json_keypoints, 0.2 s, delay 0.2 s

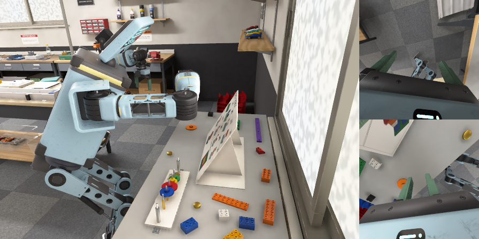R 487 -67 130, 0 0 -100, -91 -41 0, 33. L 332 400 182, 0 0 -100, 55 -83 0, 110. Base. Camera 145 -1200 638, 23 88 -41, 96 -28 -5
{"right": {"points": [487.1, -66.5, 250.0, 511.1, -55.7, 130.0, 462.5, -77.6, 130.1]}, "left": {"points": [331.2, 399.7, 301.9, 367.7, 345.8, 181.9, 295.6, 454.0, 181.9]}, "base": [0.0, 0.0, 0.000]}

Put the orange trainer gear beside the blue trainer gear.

{"right": {"points": [533.0, 24.3, 218.5, 556.3, 38.2, 98.6, 510.3, 11.3, 98.3]}, "left": {"points": [331.2, 399.8, 302.3, 367.7, 345.8, 182.4, 295.6, 454.0, 182.1]}, "base": [-0.1, 0.0, 0.000]}
